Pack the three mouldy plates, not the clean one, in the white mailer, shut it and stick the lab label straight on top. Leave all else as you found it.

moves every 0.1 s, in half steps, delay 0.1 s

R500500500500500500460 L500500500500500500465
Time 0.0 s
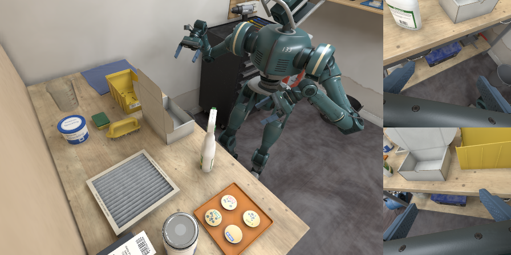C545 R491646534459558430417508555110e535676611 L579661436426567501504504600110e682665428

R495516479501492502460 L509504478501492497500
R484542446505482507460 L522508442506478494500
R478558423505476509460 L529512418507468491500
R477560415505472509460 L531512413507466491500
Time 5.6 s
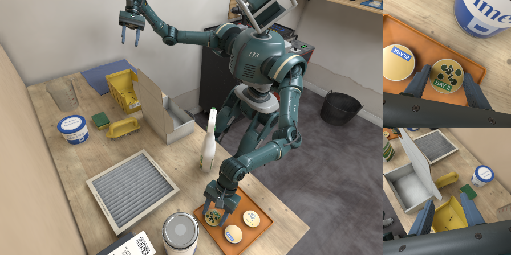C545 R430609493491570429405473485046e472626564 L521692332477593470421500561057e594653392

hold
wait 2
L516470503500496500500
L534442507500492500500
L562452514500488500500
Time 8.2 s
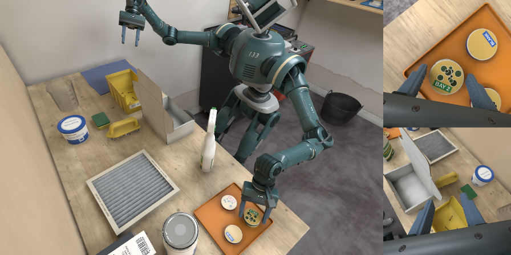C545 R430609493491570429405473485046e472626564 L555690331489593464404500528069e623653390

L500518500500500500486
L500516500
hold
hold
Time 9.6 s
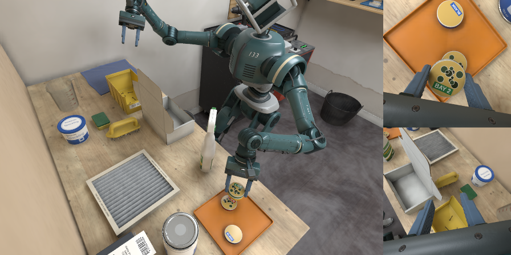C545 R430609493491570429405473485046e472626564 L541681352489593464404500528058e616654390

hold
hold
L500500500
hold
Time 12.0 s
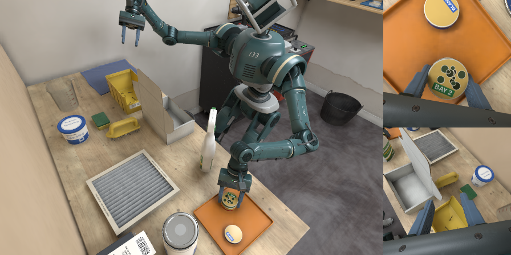C545 R430609493491570429405473485046e472626564 L537692346489593464404500528058e612658391

L509448531500510500500
L517440562500516500500
L522444581500520500500
L523454590502520499500e536492500
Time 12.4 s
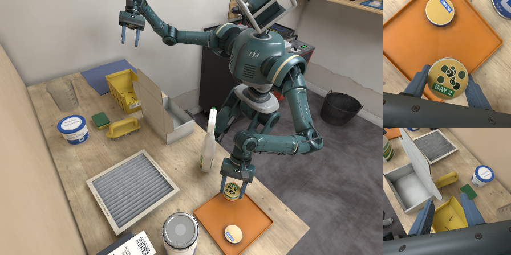C545 R430609492491570429405473485046e472626564 L539682352487593464406500535058e616655390

L521458592502520499500
L519460593500520500500e531480498
L518462595500520500500e530466494
L515462598502522499500e520458491
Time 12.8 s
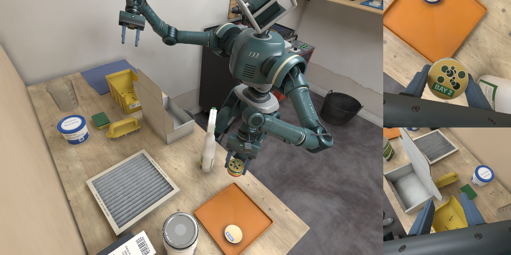C545 R430609492491570429405473485046e472626564 L544672372482592466413500548058e624652390

L509464599502522499500e505456490
L502464599502520499500e488466489
L496464599503520501500e475470490
L486464600503520501500e454468489
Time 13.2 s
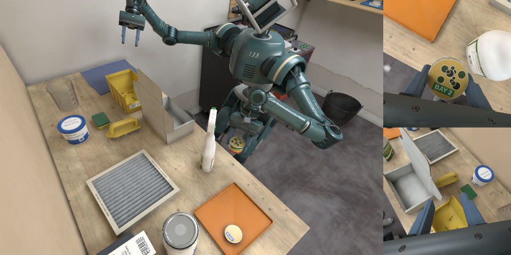C545 R430609493491570429405473485046e472626564 L547664393477592469421501562058e625643388

L472466596502522499500e428464489
L460466592502522499500e416462489
L447466584502520499500e404450497
L435464575502520499500e406440503
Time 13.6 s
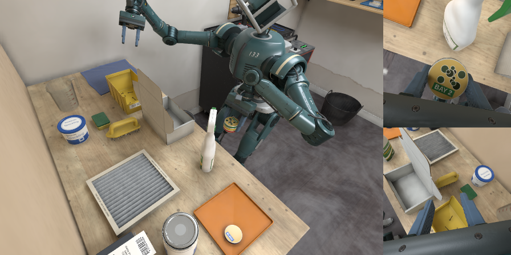C545 R430609493491570429405473485046e472627564 L542657414472592474432500573058e611636386

Re499500503 L426466568502522499500e413434511
L419470560500522500500e418432520
L415470553501520502500e426442524
L413470547501520502500e424462531
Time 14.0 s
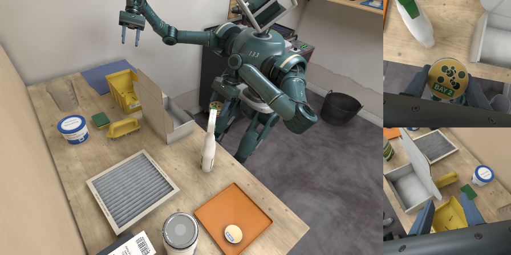C545 R430609493491570429405473485046e472627564 L526650429469593479445501583058e591621388

L409470542501520502500
L406472541501522502500
L406472539501522502500
L406472539501520502500
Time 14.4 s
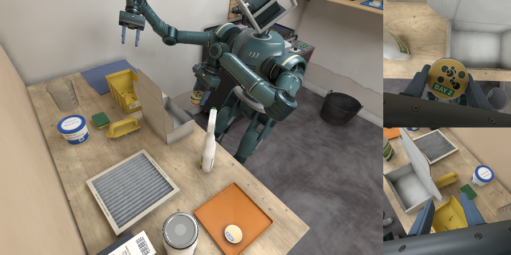C545 R430609493491570429405473485046e472627564 L506643439466593484458500591058e574615396

L407474537500520500500
L406476535500520500500
L404482535501522502500
L412490533499520503500
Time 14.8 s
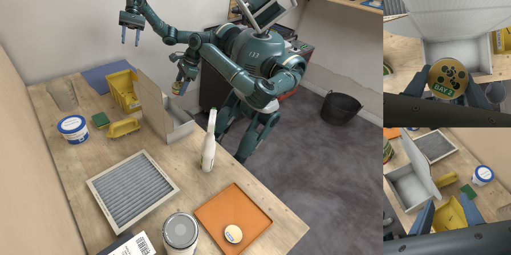C545 R430609493491570429405473485046e472627564 L486637448465593490472500596058e559611407

L445496519499512503500
hold
hold
hold
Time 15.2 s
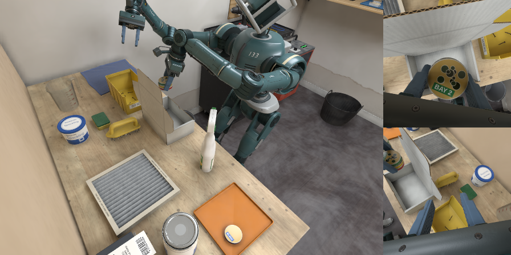C545 R430609493491570429405473485046e472627564 L473636453464593493482501598058e552610416

hold
L498500501
hold
R500502500 L500502500
